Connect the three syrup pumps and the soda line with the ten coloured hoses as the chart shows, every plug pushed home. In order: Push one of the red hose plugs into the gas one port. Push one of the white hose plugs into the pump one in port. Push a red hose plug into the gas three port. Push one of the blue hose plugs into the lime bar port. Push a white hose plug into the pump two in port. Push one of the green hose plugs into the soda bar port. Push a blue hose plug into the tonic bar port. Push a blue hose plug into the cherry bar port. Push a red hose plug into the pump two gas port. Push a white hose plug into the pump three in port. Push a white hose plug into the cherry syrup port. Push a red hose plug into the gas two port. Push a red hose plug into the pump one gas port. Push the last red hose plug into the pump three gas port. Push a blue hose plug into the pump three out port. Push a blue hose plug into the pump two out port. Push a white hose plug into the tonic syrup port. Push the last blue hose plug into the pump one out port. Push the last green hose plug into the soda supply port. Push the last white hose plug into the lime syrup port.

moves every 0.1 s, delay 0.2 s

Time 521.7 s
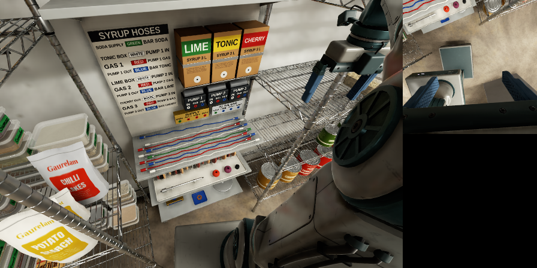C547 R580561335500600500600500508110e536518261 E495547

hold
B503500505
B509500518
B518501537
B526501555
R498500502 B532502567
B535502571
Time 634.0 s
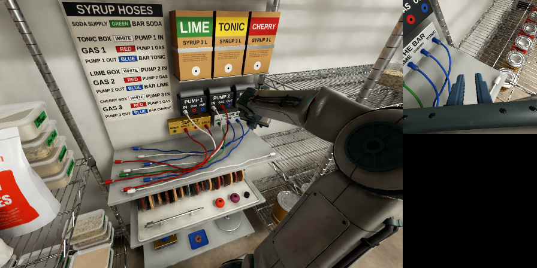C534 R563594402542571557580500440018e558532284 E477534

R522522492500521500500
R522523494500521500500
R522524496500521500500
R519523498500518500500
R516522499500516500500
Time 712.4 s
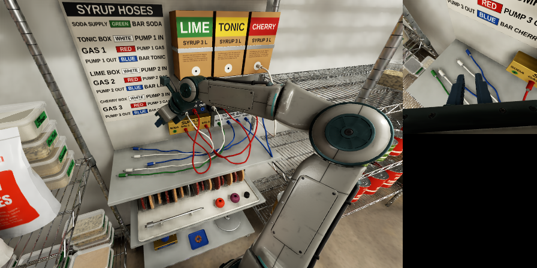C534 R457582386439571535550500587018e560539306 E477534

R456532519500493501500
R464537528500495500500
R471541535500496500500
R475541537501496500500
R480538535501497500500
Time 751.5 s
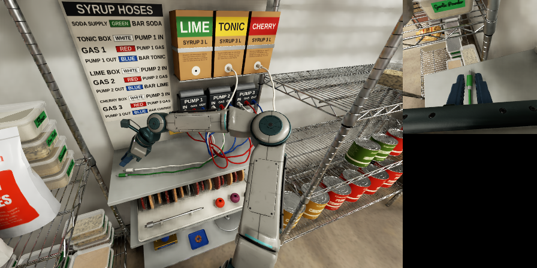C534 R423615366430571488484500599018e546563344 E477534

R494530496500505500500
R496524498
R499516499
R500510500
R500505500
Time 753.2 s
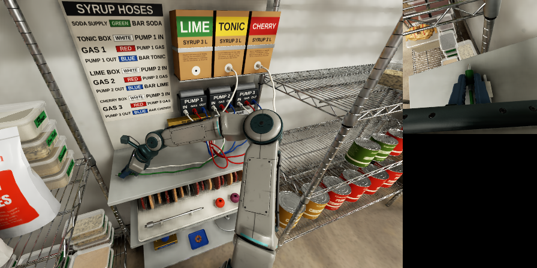C534 R420628364429571494491500600013e542562344 E477534

R515451511500516500500
R517456513500519500500
R520463515500520500500
R523470517500519501500
R526479519500519500500
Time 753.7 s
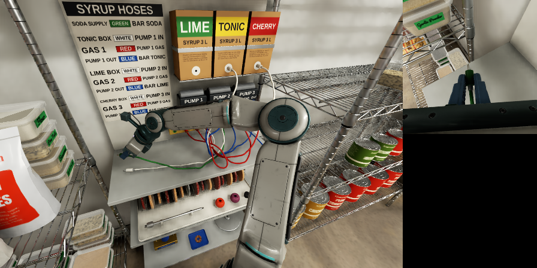C534 R427605370430571511516500599013e546547329 E477534

R527486520500520500500
R530493522500520500500
R532498523500520500500
R534502524500520500500
R533503523500520500500
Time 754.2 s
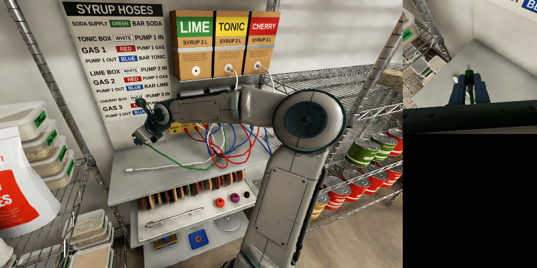C534 R440597380438571534548500588013e545535310 E477534

R534505524500520500500
R534506524500520499500
R533510524501519499500
R531512523502519498500
R527516522503518497500
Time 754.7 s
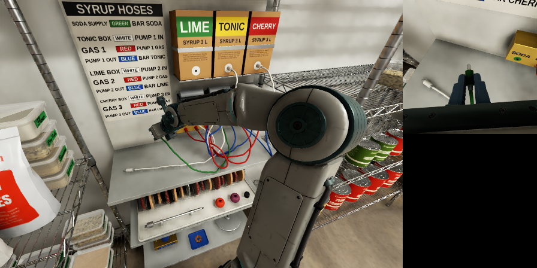C534 R457599391453571553575500566013e538529297 E477534

R522517519503516495500e470496497
R519519517503514495500e476499505
R517522516503513495500e481502511
R512522513503511494500e484503513
R508519510502508495500
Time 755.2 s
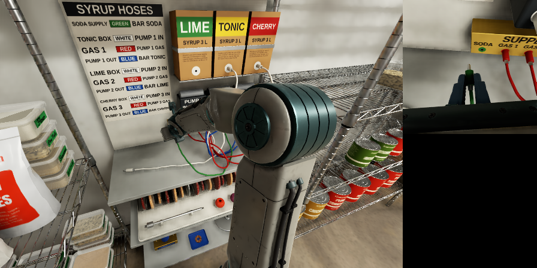C534 R469607401472571565589493545013e524526294 E477534

R505512507501506497500
R502506503
hold
hold
hold
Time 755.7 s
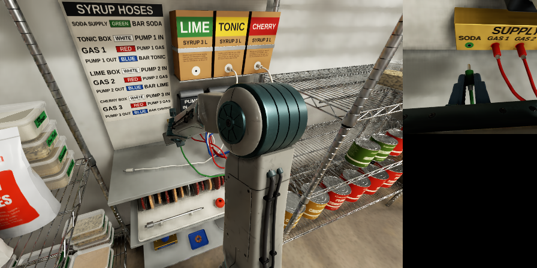C534 R473615405486570570593486533013e520528299 E477534

R498501511500500499500
R495501521e509509525
R493501525500500500500e513511530
R495499521e513511525
R495498515e509508518
R496500511e506507514
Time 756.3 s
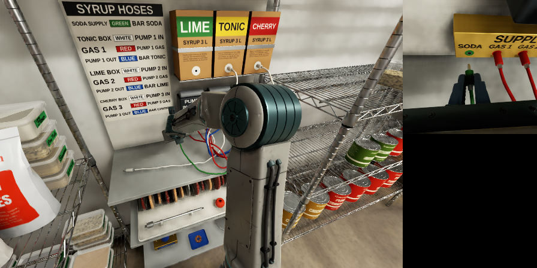C534 R471616411486570570593485533013e522530307 E477534

R497499509e505506512
R497500509e506507512
R496500510e506507513
R496500511e505507513
R496500510e505507512
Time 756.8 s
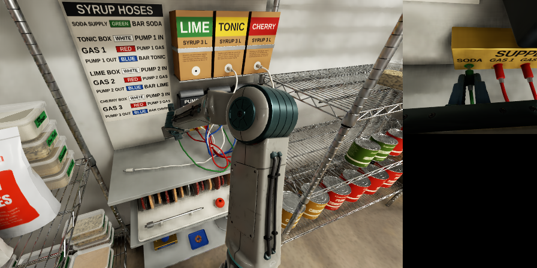C534 R469615417486570570593485533013e526534315 E477534

R496500511e506508512
R497500509e506507510
R497500510e505506510
hold
hold
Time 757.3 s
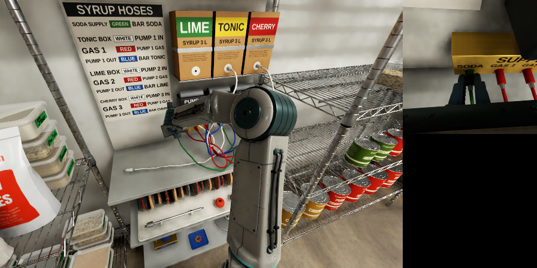C534 R468615420487571569593485533013e529537320 E477534

hold
R499500504e504501501
R501500499e508500498
R501500498e506500498
R501500498e503500499
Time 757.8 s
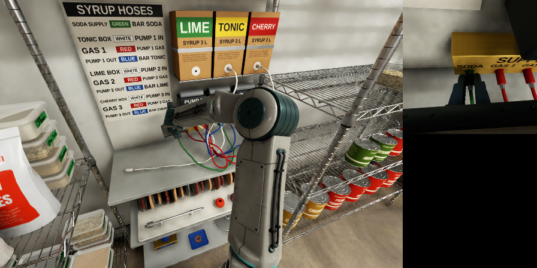C534 R468615420487571569593485533013e531537320 E477534

hold
hold
R500500499500500500515
R499500500500500500510
R501500501
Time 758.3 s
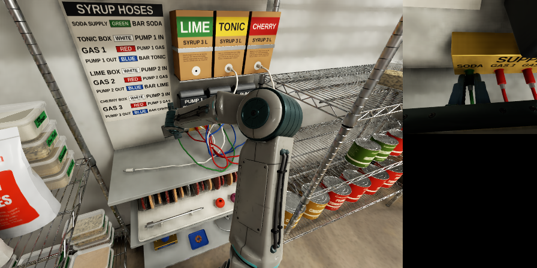C534 R469616419486570570593485533016e532538320 E477534

R501500501
hold
R499500499
R499500500
hold
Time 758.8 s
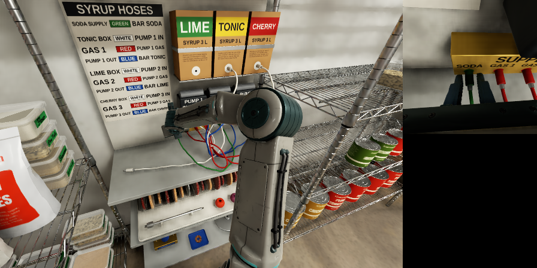C534 R469615419486570570593485533023e532538320 E477534

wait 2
R504491490
R506481479500499500500
R502474470500493500500
R493477468499487501495
R486485472498482501500
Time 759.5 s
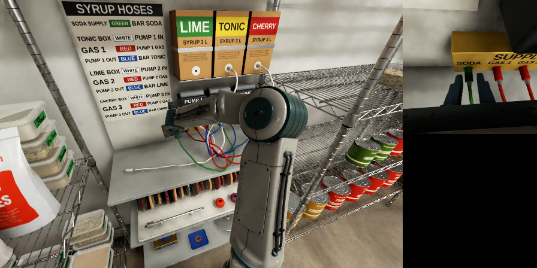C534 R470612416486570570593486533023e533535315 E477534

R482490477498480502500
R480495481498479502500
R479495481499479502500
R479494481499478502500
R480494481498479502500
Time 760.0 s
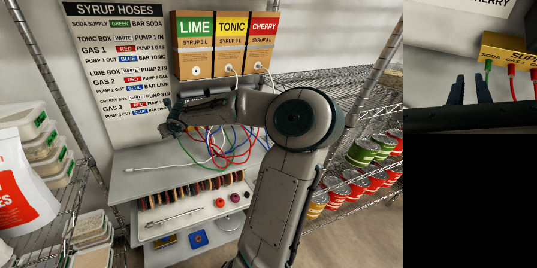C534 R463604402465571562580489559018e544534308 E477534

R481494482498479502500
R479494480498479502500
R479495480497479502500
R480495481497479501500
R479495481498479501500
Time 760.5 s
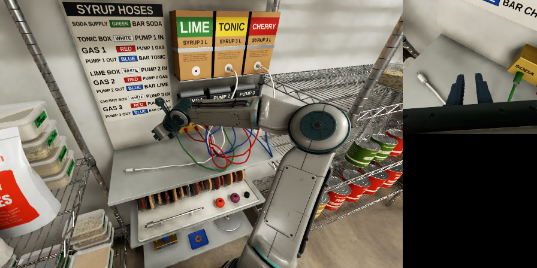C534 R453601393443570543554492584018e560548321 E477534

R479495481498479501500
R480497480497479501500
R479501481497479500500
R477509481498479500500
R476518482498479500500e482533531
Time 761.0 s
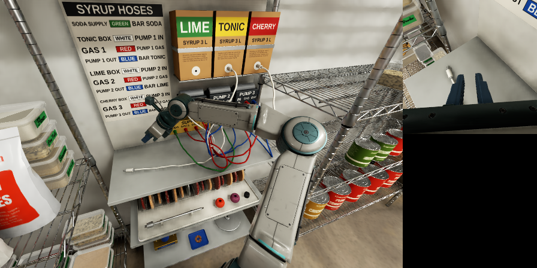C534 R442599383431571517521497598018e563564337 E477534

R478528485499482500500e483534529
R481533490499486500500
R486529493500491500500
R491521497500495500500
R496510498
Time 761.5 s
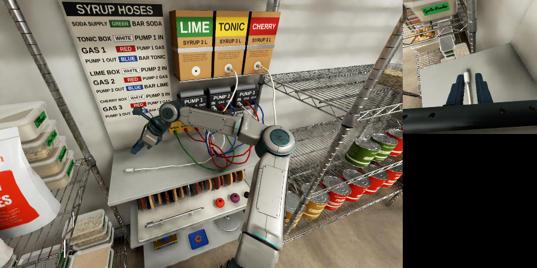C534 R432607375430571494490499600018e555579351 E477534

R498504499500499500500
hold
hold
hold
R497510498
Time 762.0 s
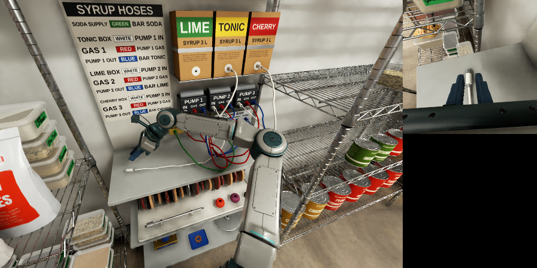C534 R429614374430571488483500599018e553583353 E477534

R493521496500501500500
R490530494
R491532494
R494527497e497503502
R498520499e498496499
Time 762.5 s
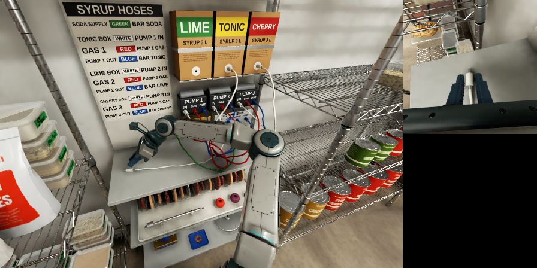C534 R427621372430571489484500599018e552584354 E477534

R500512500e499494498
R501508500e500498499
R500504500
hold
R500500500500500500481
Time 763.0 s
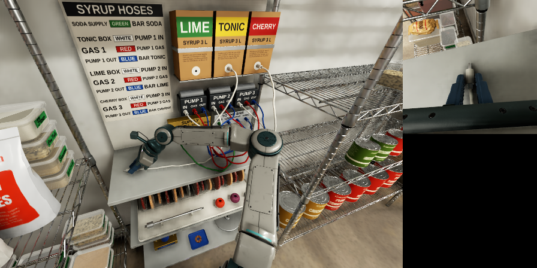C534 R425631371430571489484500599018e551584354 E477534

hold
hold
hold
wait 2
R500485500
R501470500500501500500
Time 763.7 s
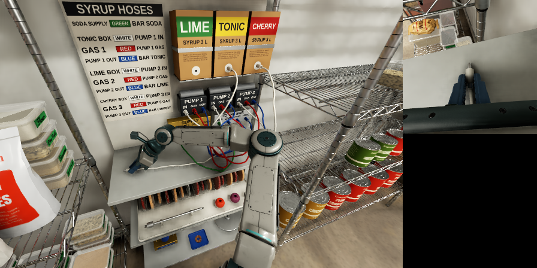C534 R425631372430571489484500599013e551584355 E477534

R503453500500503500500
R506445500500505500500
R508439501500507500500
R510439501500508500500e504471481
R510440502500508500500
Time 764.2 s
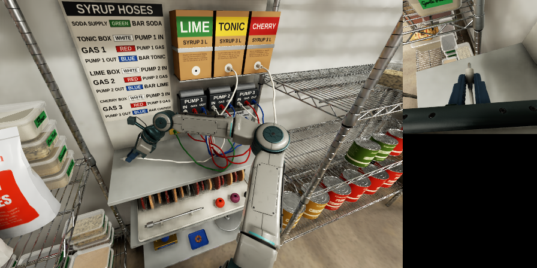C534 R426615372430571491488500599013e552576350 E477534

R511440502500508500500
R512440502500509500500
R515441503500511500500
R522444504500513500500
R528448505500516501500e511475468
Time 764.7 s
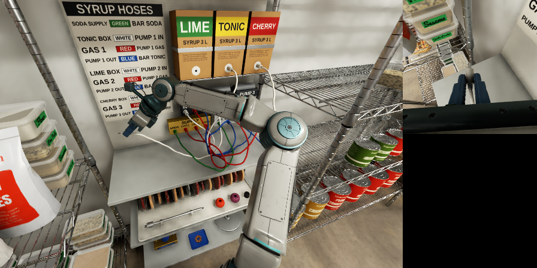C534 R433582373430571503504500600013e553561340 E477534

R535456507500519501500e515477465
R540465509500520500500e517479463
R542473508500520500500e517480461
R543478508500521500500e516483461
R543481509500521500500
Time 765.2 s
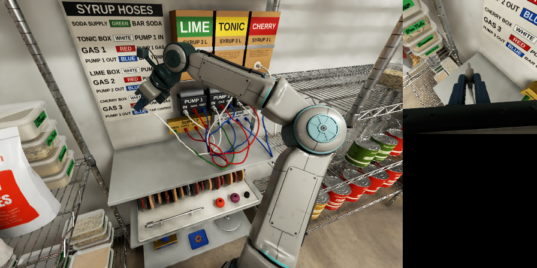C534 R449559377433571524534500594013e559548323 E477534

R544481509500521499500
R544481509499521500500
R544481508500521500500
R544481509500521500500e502490470
R544482511500521499500e499491474
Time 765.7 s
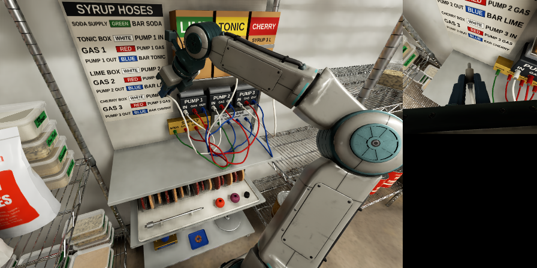C534 R469550381445571544562500578013e565541304 E477534

R543484514500521500500e495491478
R542486518500521500500e492490480
R537490521500519500500e489491487
R531494523500516499500e488492494
R522499521500512499500
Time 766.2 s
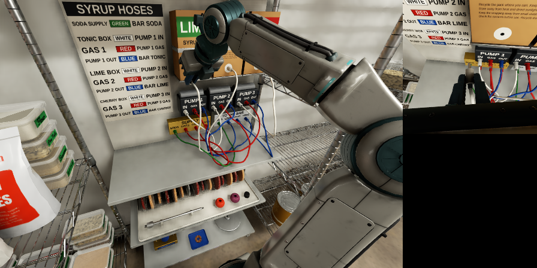C534 R493541388466570562588500548013e564536291 E477534

R514500517500508500500
R507500510500504500500
R503500504
hold
hold
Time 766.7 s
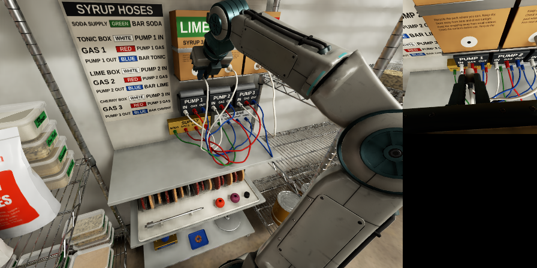C534 R501541396476571566594500534013e560534290 E477534

hold
R497498511
R494497521
R491497525
R493498520
R495499514
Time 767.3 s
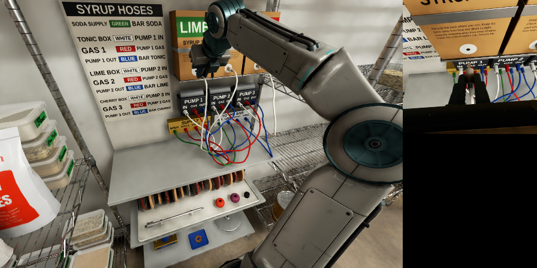C534 R500541401476571566594500534013e557533293 E477534

R496500511
R497499509
R497499509
R497500509
R496500511
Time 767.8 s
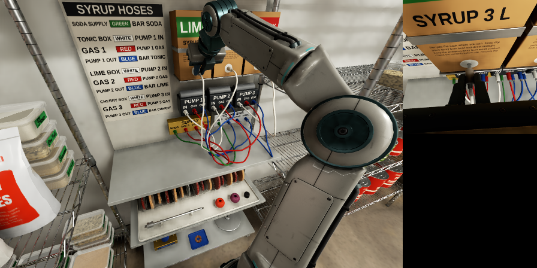C534 R497540408476571566594500534013e552533300 E477534

R497500511
R497500511
R497500509
R497500510
hold
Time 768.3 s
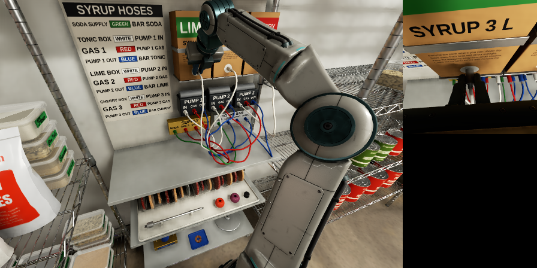C534 R496540411477572565594500534013e550534304 E477534

hold
hold
R499500504
R501500499e508500492
R501499498
R501499498
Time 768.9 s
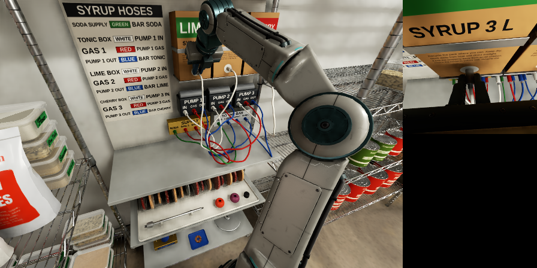C534 R496540411477572565594500534013e550534304 E477534

hold
R500499498
R501499498
hold
R501499499500500500514
R501499499500500500511
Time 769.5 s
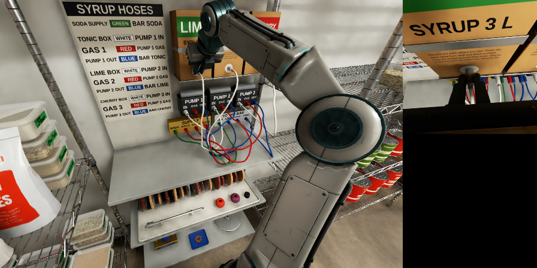C534 R497540410476571567594500534013e552534302 E477534

R500499500
hold
hold
R499500499
hold
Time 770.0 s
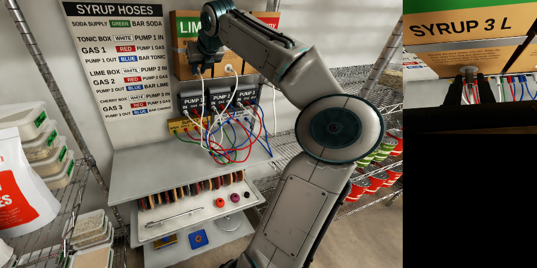C534 R497540411476571567594500534024e552534302 E477534

hold
hold
R504491492
R507482482
R514473470
R520471466
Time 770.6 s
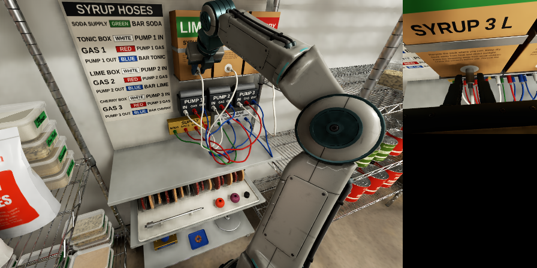C534 R497539409476571566594500534024e552534301 E477534

R531475466
R539482470500500500515e524505479
R548491480e529510486
R552497491499500500515
R550501499
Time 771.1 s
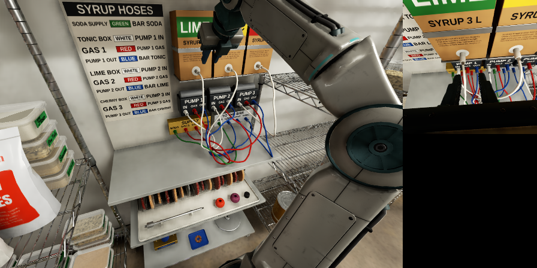C534 R509527394476570567594499534040e558533290 E477534

R542502502499500500515
R531502502500500500500
R521502501
R511501500
hold
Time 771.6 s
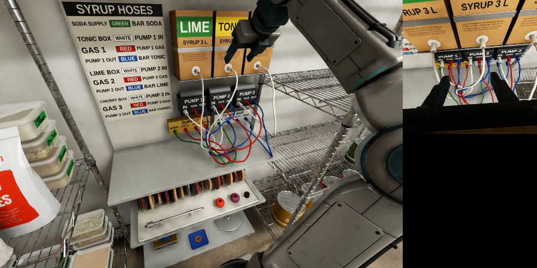C534 R530526392476571566594500534070e568538287 E477534

hold
hold
hold
hold
hold
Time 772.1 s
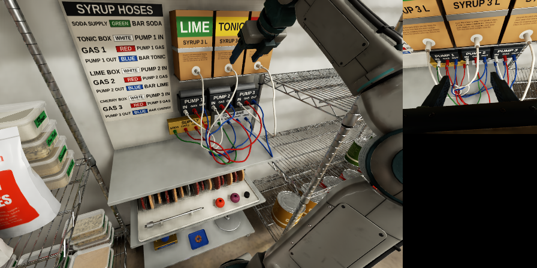C534 R533527392476571567594500534070e569538287 E477534

hold
hold
hold
hold
hold
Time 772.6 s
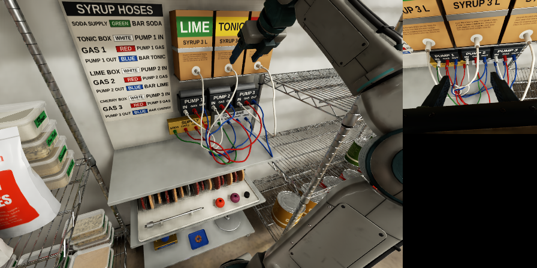C534 R533527392476571567594500534070e569538287 E477534

done
